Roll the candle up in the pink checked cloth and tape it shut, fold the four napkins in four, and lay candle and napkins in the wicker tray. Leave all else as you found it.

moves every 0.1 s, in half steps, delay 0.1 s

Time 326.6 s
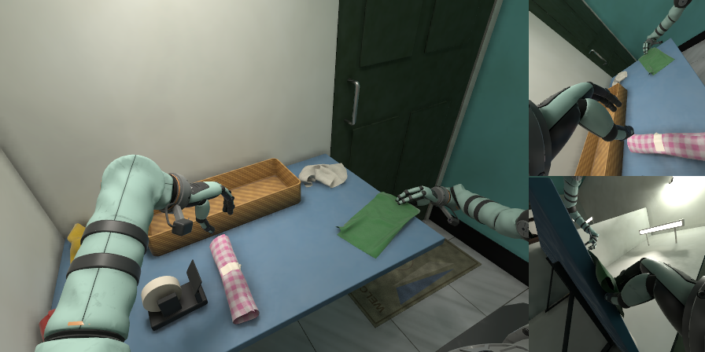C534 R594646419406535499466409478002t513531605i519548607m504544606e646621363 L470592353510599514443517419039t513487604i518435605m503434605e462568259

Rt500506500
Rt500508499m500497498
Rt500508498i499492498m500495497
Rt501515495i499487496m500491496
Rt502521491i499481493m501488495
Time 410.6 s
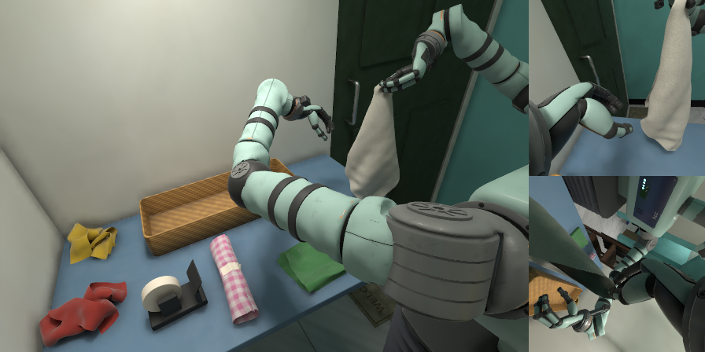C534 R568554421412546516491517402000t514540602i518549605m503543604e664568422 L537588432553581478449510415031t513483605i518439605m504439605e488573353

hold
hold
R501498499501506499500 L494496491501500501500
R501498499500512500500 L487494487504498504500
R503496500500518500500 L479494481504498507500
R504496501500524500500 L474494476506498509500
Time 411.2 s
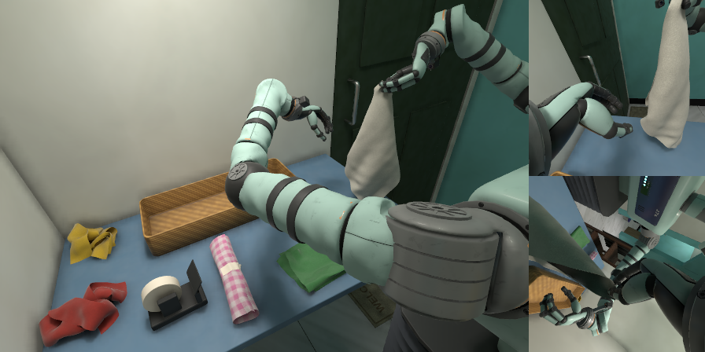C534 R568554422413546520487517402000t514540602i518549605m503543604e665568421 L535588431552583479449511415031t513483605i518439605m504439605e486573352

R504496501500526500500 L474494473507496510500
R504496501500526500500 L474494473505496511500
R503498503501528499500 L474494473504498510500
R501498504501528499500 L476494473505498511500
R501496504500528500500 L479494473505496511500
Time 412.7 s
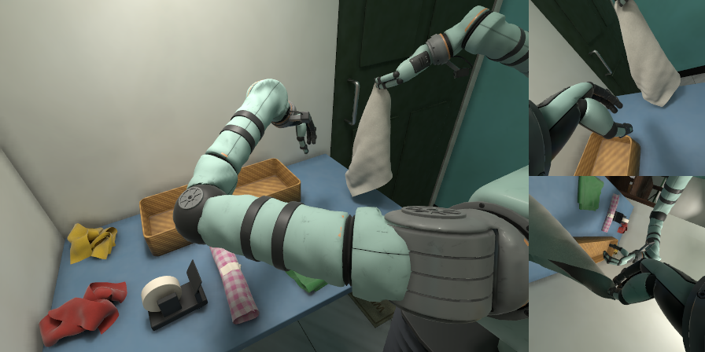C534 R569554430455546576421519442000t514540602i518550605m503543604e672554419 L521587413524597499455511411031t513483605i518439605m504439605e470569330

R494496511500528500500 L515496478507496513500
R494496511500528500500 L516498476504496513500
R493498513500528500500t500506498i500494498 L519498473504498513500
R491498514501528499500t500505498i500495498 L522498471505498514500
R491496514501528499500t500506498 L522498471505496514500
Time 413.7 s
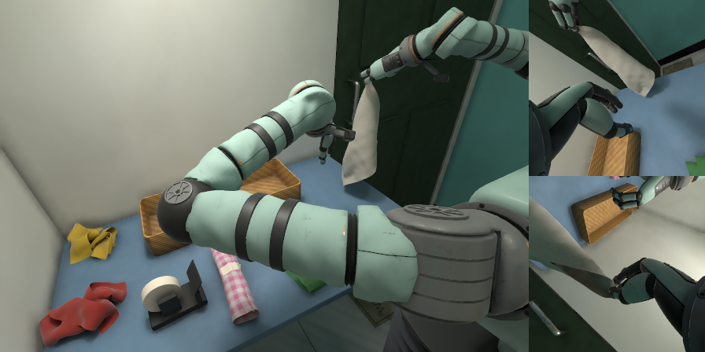C534 R565554439502547588403520491000t514541602i518550604m503543604e655545422 L530587400499599511458510410031t513483605i518439605m504439605e468562325

R490496515500528500500t501515492i499487495m501495497 L526498481505496514500
R491496514500526500500t501517491i499486494m501494497 L523500483505498514500
R493496513500526500500t501514493i500488495m500495498 L521500488504498513500
R494498511500528500500t501511494i500490496m500496498 L521500493504496513500
R493498510500528500500t500509496i500491497m500497499 L520498497505496514500
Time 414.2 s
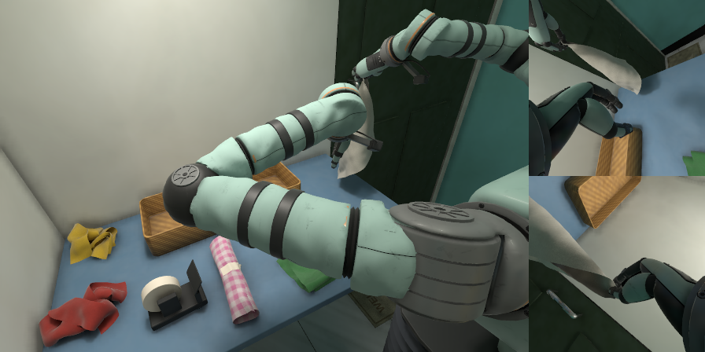C534 R563554444525547584404521517000t514542602i517550605m504542604e644540421 L536588395485598516460509409031t513483605i518439605m504439605e470558330

R494496508500528500500t500507497i499493498m500498499 L524498502504498513500
R494496508500528500500t499505498i499494498m500499499 L527500505505498511500
R493496507500528500500t499504498 L530500508507496513500
R493496507501528501500t500506498 L534500509507496513500
R493496507501526501500t500505498i500494498m501499500 L539500512504498513500
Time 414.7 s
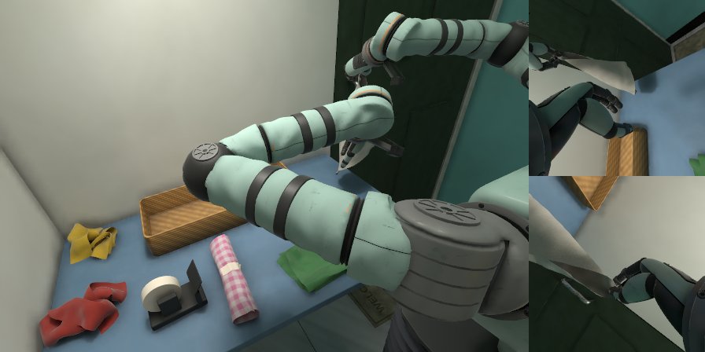C534 R562554447548548574412521543000t514541602i517550605m503542604e632535419 L542588397472594520462509408031t513483605i518439605m504439605e476555340

R493498507500526500500 L544500513504498513500
R494496506499528501500 L546500513505498511500
R493496504499528501500 L548502515505496511500
R491496503500526500500 L551502518505496511500
R491496503501526501500 L553502518505498511500
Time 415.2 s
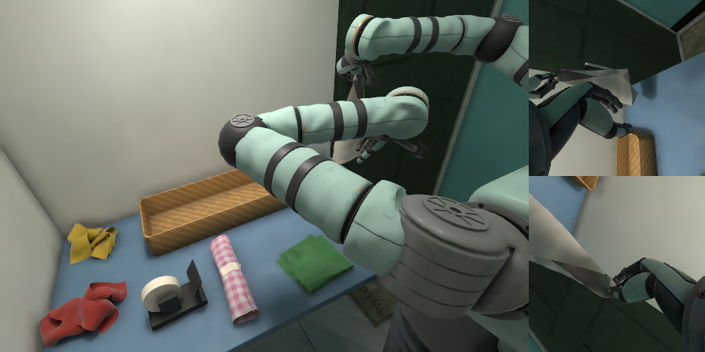C534 R560554449565549558427521565000t515541602i518550605m504543604e621531414 L553589401461589523464508407031t513483605i518439605m504439605e489551355

R494498503501526501500 L553502518504498513500
R496498501500524500500t500507497i499492498m500498499 L548500518505498511500
R497496500500520500500t499505498i499494498 L539500515504498507500
R496496499501514501500 L528500509503500506500
L516498502
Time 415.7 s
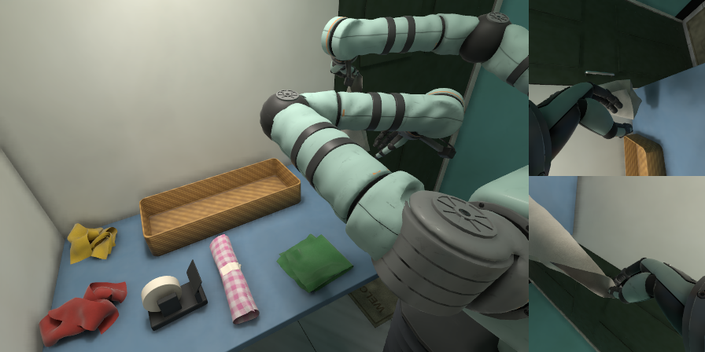C534 R558554450577549540445521581000t515541602i518550605m504542604e610529408 L566590407451583525466508406031t513483605i518439605m504439605e506547366

hold
hold
hold
hold
hold
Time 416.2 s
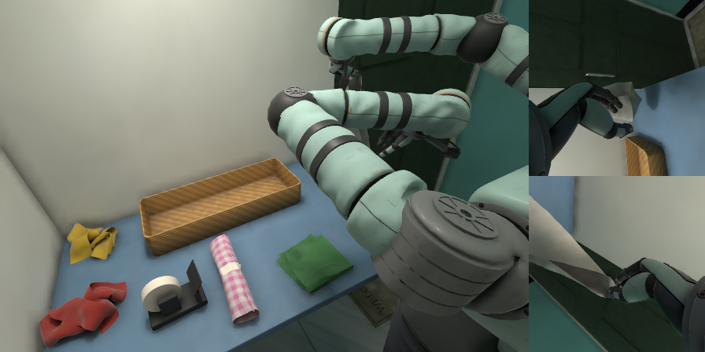C534 R558554450578549539447520582000t514541602i518550605m504542604e609529407 L568590408450582526466509407031t513483605i518439605m504439605e509546367

hold
hold
hold
hold
hold
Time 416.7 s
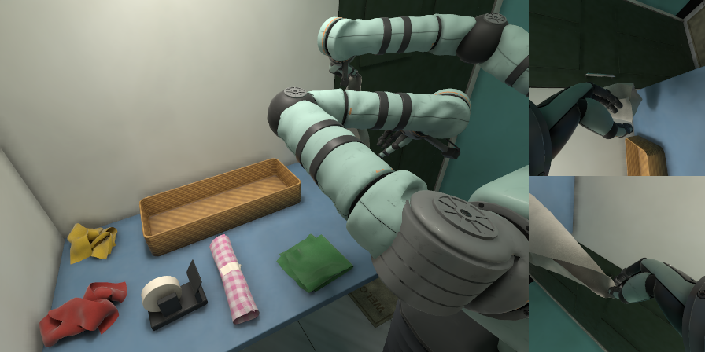C534 R558554450578549539446520582000t514541602i518550605m504542604e609529407 L568590408450583526466509407031t513483605i518439605m504439605e509546367

L503498500
hold
hold
hold
hold
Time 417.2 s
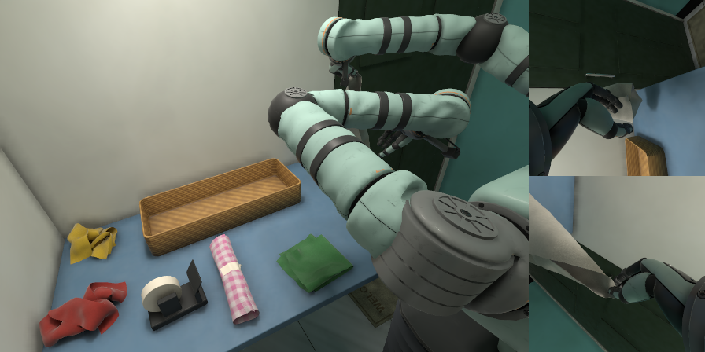C534 R558554450578549539446520582000t514541602i518550605m504542604e609529407 L568591408450583526466509407031t513483605i518439605m504439605e509546367

hold
hold
hold
hold
hold
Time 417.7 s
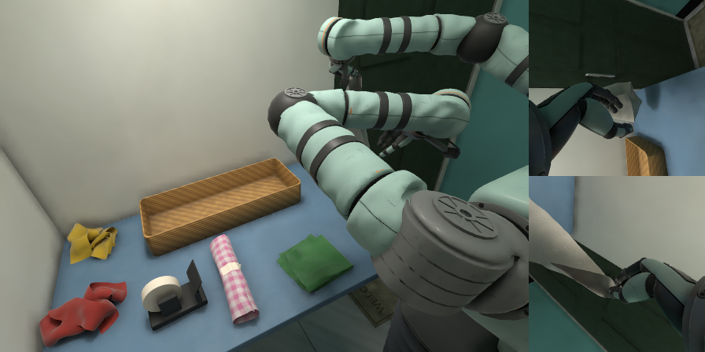C534 R558554450578549539446520582000t514541602i518550605m504542604e609529407 L568591408450583526466509407031t513483605i518439605m504439605e509546367

hold
hold
hold
hold
hold
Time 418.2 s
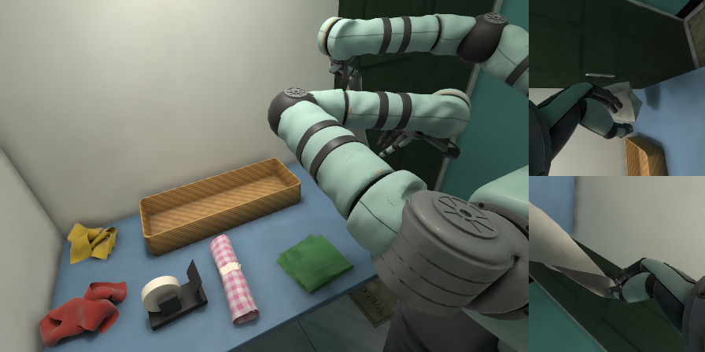C534 R558554450578549539446520582000t514541602i518550605m504542604e609529407 L568591408450583526466509407031t513483605i518439605m504439605e509546367

hold
hold
hold
hold
hold
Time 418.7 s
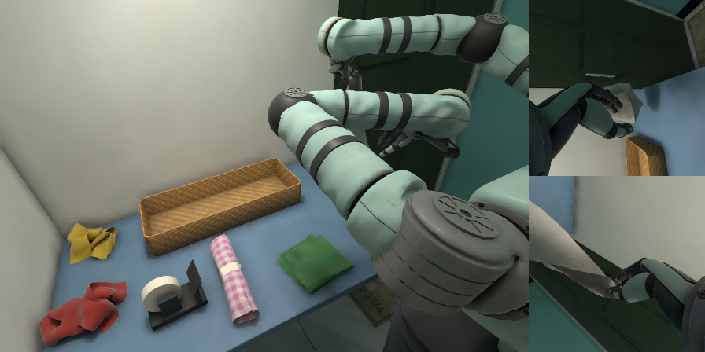C534 R558554450578549539446520582000t514541602i518550605m504542604e609529407 L568591408450583526466509407031t513483605i518439605m504439605e509546367

hold
hold
hold
hold
hold
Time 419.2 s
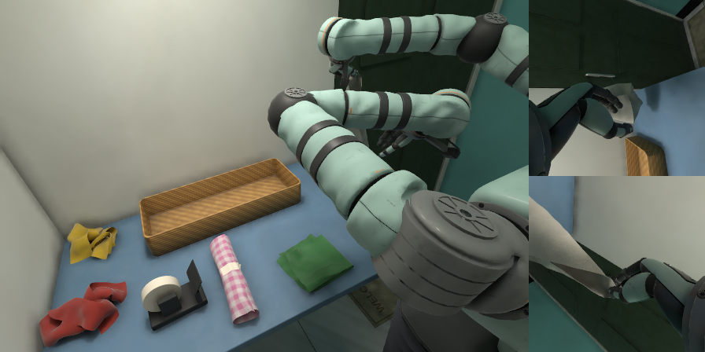C534 R558554450578549539446520582000t514541602i518550605m504542604e609529407 L568591408450583526466509407031t513483605i518439605m504439605e509546367

hold
hold
hold
hold
hold
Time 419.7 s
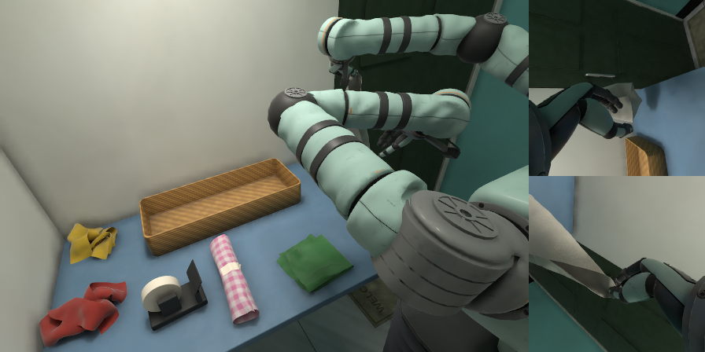C534 R558554450578549539446520582000t514541602i518550605m504542604e609529407 L568591408450583526466509407031t513483605i518439605m504439605e509546367

hold
hold
L506496509500498503500t500498500i500501500m500501501
L511498520t500495499i500502500m499500500
R503496497 L518498530500500506500t500499500i500501500m500501500
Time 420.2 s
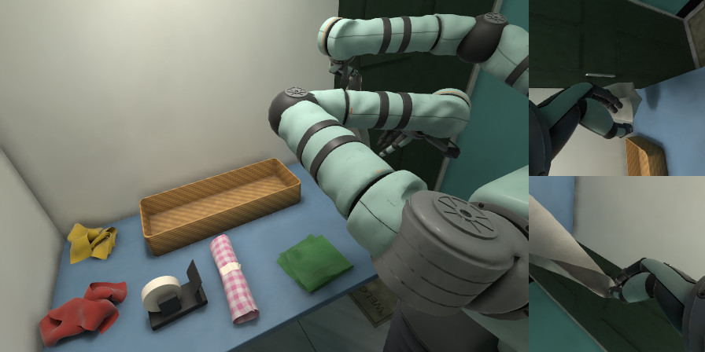C534 R557554450578549539446520582000t514541602i518550605m504542604e609529407 L568590409449582526466508406031t513482605i518439605m504439605e510546367

L521498539501500507500m500501500e531520515
L519500540503498509500e531522515
L516500540503498509500
L514500537501500507500
L509502533503500506500
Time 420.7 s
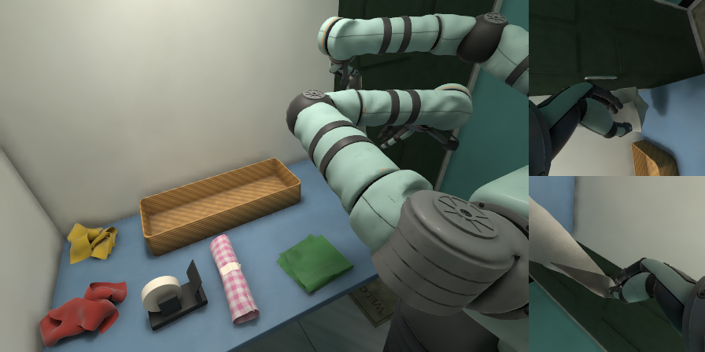C534 R558554450578549539446520582000t514541602i518550605m504542604e609529407 L573591420443578525467506406028t513481605i518440605m504440605e518550371

L507502530503500506500
L502502528501500504500
L501504527501500504500
L498504524
L495504521501500501500
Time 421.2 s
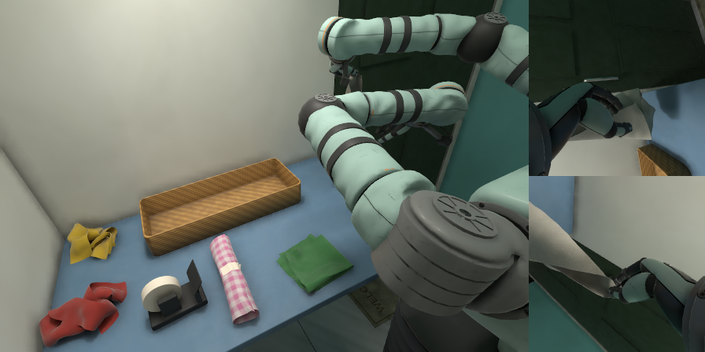C534 R558554450578549539446520582000t514541602i518550605m504542604e609529407 L574592429439575525467505406028t513481605i518440605m504440605e523552373

L495504518501500501500
L493508515
L488512514
L483518508
L480522505
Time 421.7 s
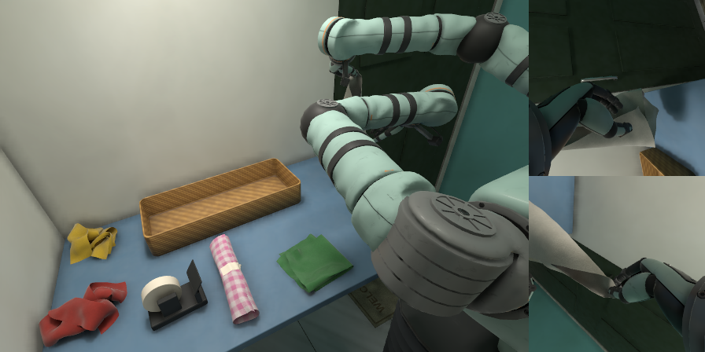C534 R558554450578549539446520582000t514541602i518550605m504542604e609529407 L572595435438574525468505406028t513481605i518440605m504440605e523555373

L482518501
L486512500
L493504498
hold
hold
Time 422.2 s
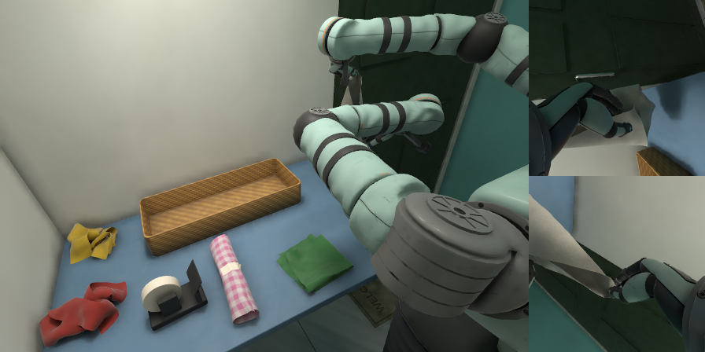C534 R558554450578549539446520582000t514541602i518550605m504542604e609529407 L568600436438574525467505406028t513481605i518440605m504440605e520558372

hold
hold
hold
hold
hold
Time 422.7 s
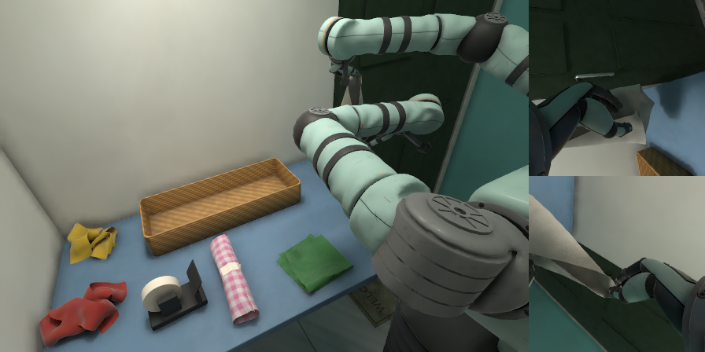C534 R558554450578549539446520582000t514541602i518550605m504542604e609529407 L568600436438574525467505406028t513481605i518440605m504440605e520558372

L499500499
L496504499
L493506501
L490508501
L489510503
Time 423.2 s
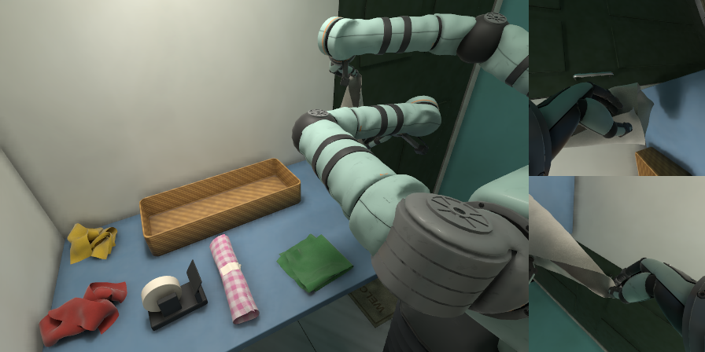C534 R558554450578549539446520582000t514541602i518550605m504542604e609529407 L567602437438574525467505406028t513481605i518440605m504440605e519559372

L489510503
L489510503
L490510501
L493508501
L494504500
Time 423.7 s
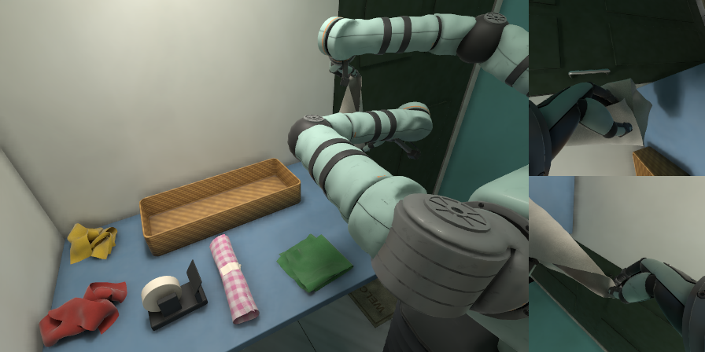C534 R558554450578549539446520582000t514541602i518550605m504542604e609529407 L563605438438574525467505406028t513481605i518440605m504440605e517562372

hold
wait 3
Lt500494500i500505500m500505500
hold
Li500505500m500505500
Lt500495500i500505500m500505500
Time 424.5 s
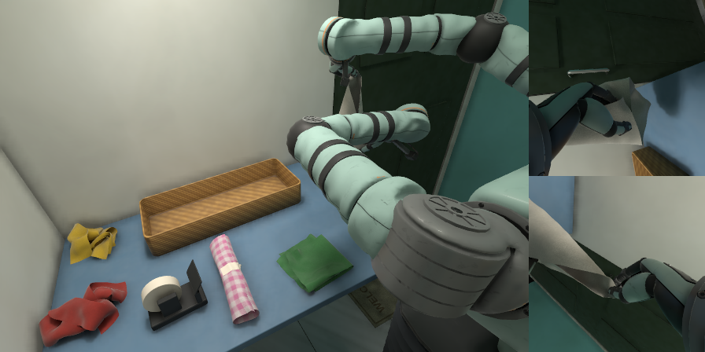C534 R558554450578549539446520582000t514541602i518550605m504542604e609529407 L563606438438574525467505406021t513477605i518444605m504443605e517562371

Lt500495500i500505500m500505500
Lt500495500i500505500m500505500
Lt500495500i500505500m500505500
Lt500495500i500505500m500505500
Lt500495500i500505500m500505500
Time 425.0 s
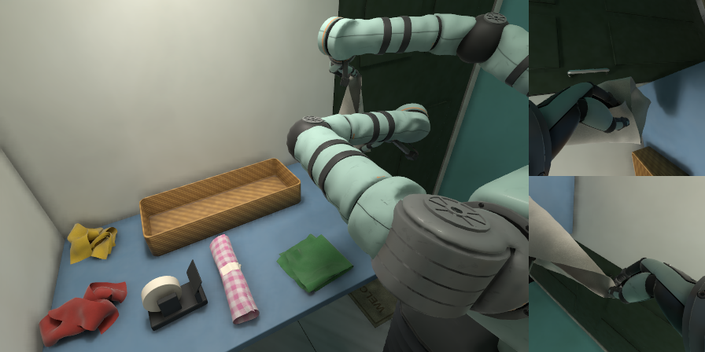C534 R558554450578549539446520582000t514541602i518550605m504542604e609529407 L563606438438574525467505406008t513471605i518451605m504450605e517562371

Lt500494500i500506500m500506500
Lt500496499i499503499m500502499
Lt501488496i499509497m500504498
Lt502479491i498515493m500507496
Lt502476489i499515493m500509496
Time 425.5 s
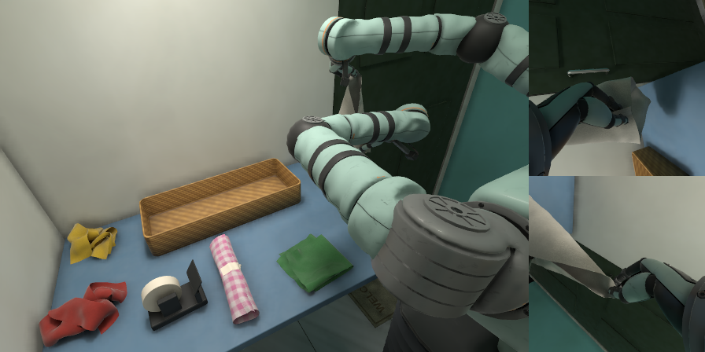C534 R558554450578549539446520582000t514541602i518550605m504542604e609529407 L563606438438574525467505406000t513467605i518457606m504455605e517562371

hold
Lt503476490
Lm501507497
hold
hold
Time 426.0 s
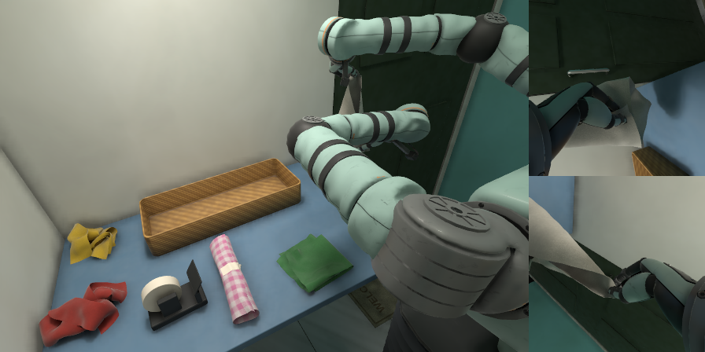C534 R558554450578549539446520582000t514541602i518550605m504542604e609529407 L563606438438574525467505406000t511466605i515456606m503457605e517562371

hold
hold
hold
hold
hold
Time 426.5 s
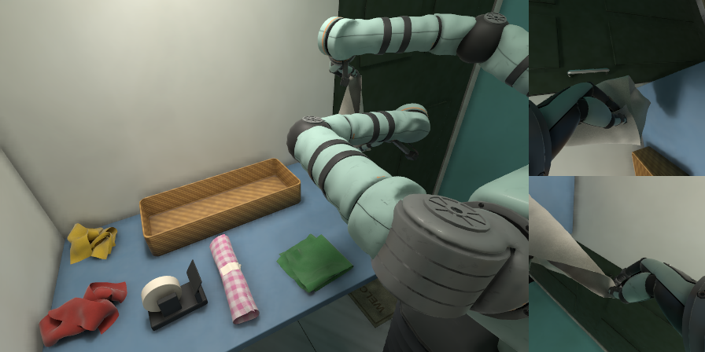C534 R558554450578549539446520582000t514541602i518550605m504542604e609529407 L563606438438574525467505406000t511466605i515455606m503457605e517562371

hold
hold
hold
hold
hold
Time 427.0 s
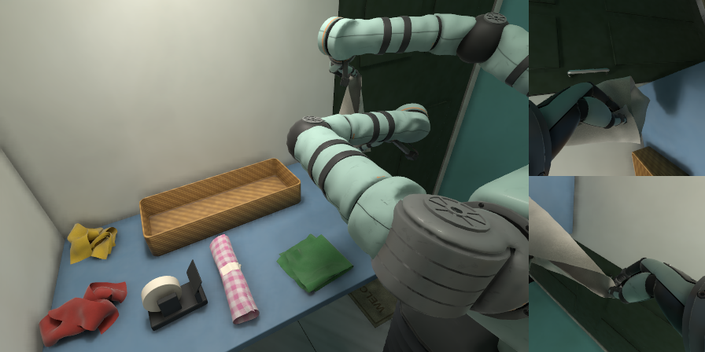C534 R558554450578549539446520582000t514541602i518550605m504542604e609529407 L563606438438574525467505406000t511466605i515455606m503457605e517562371

hold
hold
hold
hold
hold
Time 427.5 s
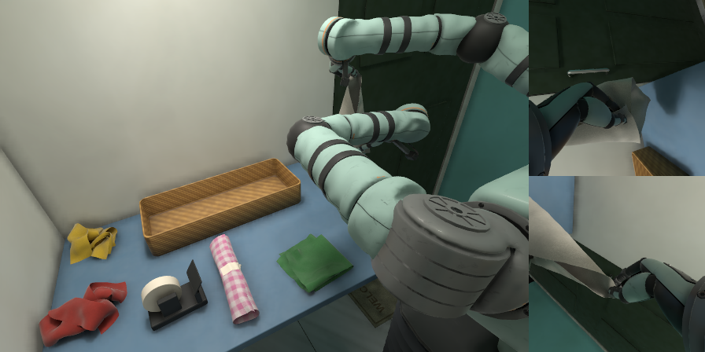C534 R558554450578549539446520582000t514541602i518550605m504542604e609529407 L563606438438574525467505406000t511466605i515455606m503457605e517562371

hold
R506498497499500501500 L492496497500504500500
R507498499499498504500 L482496495499508499500
R509496497500496506500 L470494492497512494500
R513496496498496507500 L462492492496516493500
R516496496497496508500 L459490492496518493500
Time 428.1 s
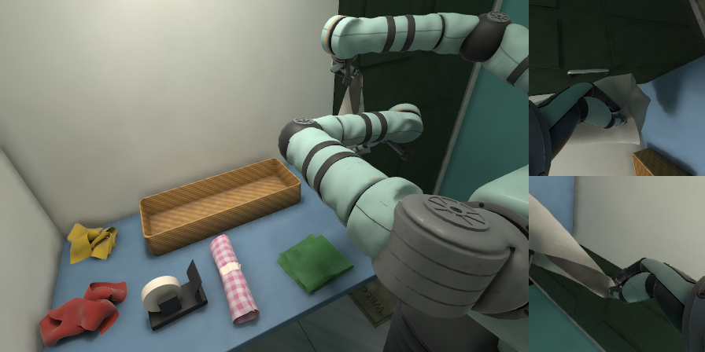C534 R559554450576551540445520581000t514541602i518550605m504542604e612529409 L559606437441576528462505408000t511466605i515455606m503457605e511562369

R516496496498496510500 L459488492494518491500
R516494496498496510500 L459486492494518491500
R516494496496496510500 L461484491493518493500
R514496495496494510500 L461484491493520493500
R516496493496494510500 L463482491493520493500
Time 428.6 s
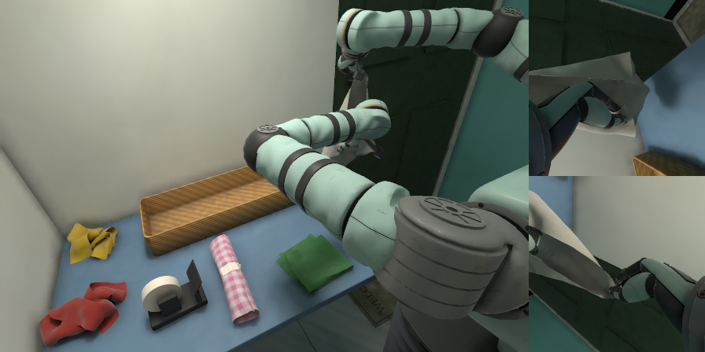C534 R562554450569559542439516578000t514541602i518550605m504542604e620528412 L548603436452581534447504416000t511465605i515455606m503457606e495560361

R517498492496496510500 L463480491492520491500e462482467
R516498490496496510500 L463476491492520491500
R516498490496496510500 L463470491493518493500
R517500489494496511500 L466468491490518493500
R516500488494494511500 L469468491490520493500
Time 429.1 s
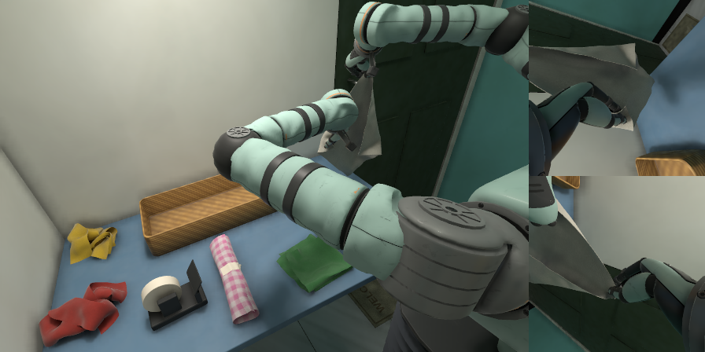C534 R566554449561567543434513574000t514541602i518550605m504542604e628528415 L538598434465587536432503427000t511465605i515455606m503457606e484556351

R516500488496494510500 L472468491490520493500
R517502486494496511500 L475466491489520494500
R517504486493496510500 L478466488489520494500
R519506485493496510500 L480464488489520494500
R517508483494496511500 L482464490490522496500
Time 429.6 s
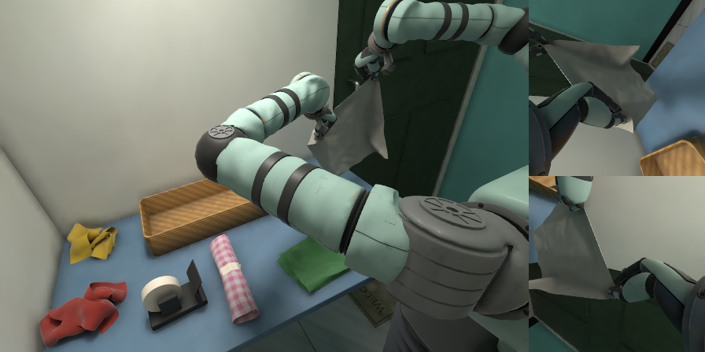C534 R570556445552575542429510570000t514541602i518550605m504542604e637529417 L530589431478592533419501442000t511465605i515456606m503457606e479552344

R519510482494496511500 L483462488490522496500
R519510479493494510500 L485462487487520496500
R519512479493494510500e528522509 L489464486487520496500
R519512479493496510500 L493468487490518496500
R519514476493498510500 L497472489490518496500
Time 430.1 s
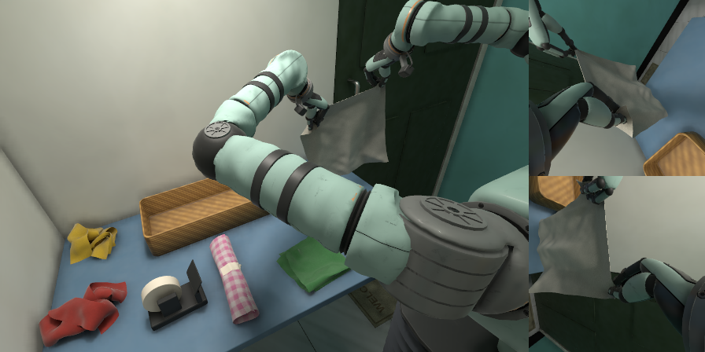C534 R574560440541582540425506565000t514541602i518550605m504542604e646532419 L526580428489596526409500459000t511465605i515456606m503457606e480550344

R517514472493496510500 L500476489489516497500
R517514469494496508500t500506498i500493498 L504478485490516498500
R519516468494496508500t499505498 L507478479490516498500
R519516465494496508500 L510478473490514498500
R520516464494498508500t500508497i499492497m500497499 L512482469490514498500
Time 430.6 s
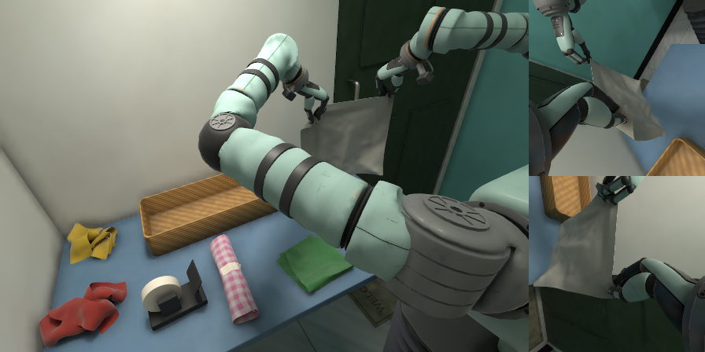C534 R579565433532587536422503562000t515541603i518550605m504542604e655535419 L526574424495598518403500475000t511465605i515456606m503456606e482547346

R520516464494498508500t499507497 L513484468490514498500
R519516462494498506500t499505498i499493498m500498499 L515486466493512498500
R519514462496498504500t500508496i499491497m500497498 L515492466493510498500
R516512462496500504500t499506498i500493498m500498499 L513496468493510498500
R518510464494500503500 L515500466494508500500
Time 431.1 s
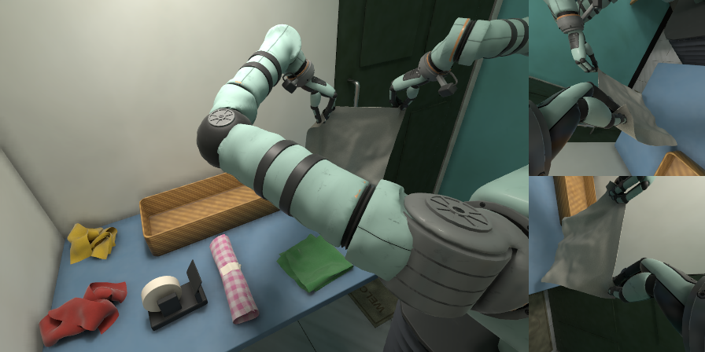C534 R584570423525591533420500560000t514541603i518550605m503542605e662536418 L530570416499599511401500487000t511465605i515456606m503456606e481546345

R518508464496500501500 L518504464497508500500
R518508464497500503500i499492497 L518508464497506500500
R516508465m501497498 L515510463496506499500
R512504472 L513510471
R509502480 L510508479497502500500e496496493
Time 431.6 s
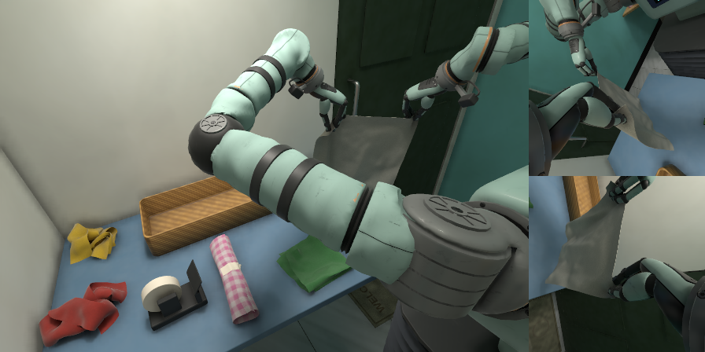C534 R588573413522592531420499560000t514542603i518550605m503542605e665534416 L534573406499600508400500494000t511465605i515456606m503456606e479547342

R506500489 L504504487e500496500
hold
hold
L501496499
hold
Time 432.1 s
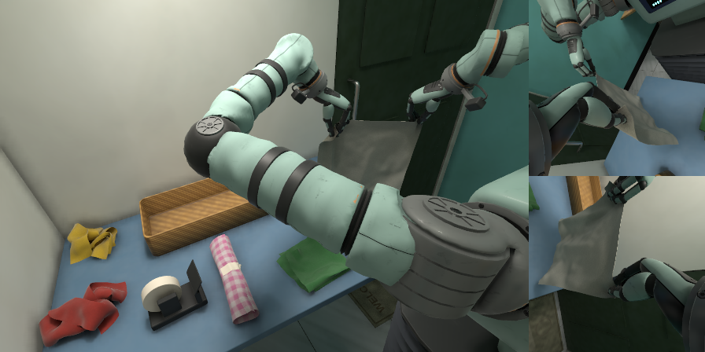C534 R589574411523593530420500560000t514542603i518550605m504543605e665533416 L535574404499600506400500495000t511465605i515456606m503456606e478546341

hold
hold
hold
hold
hold
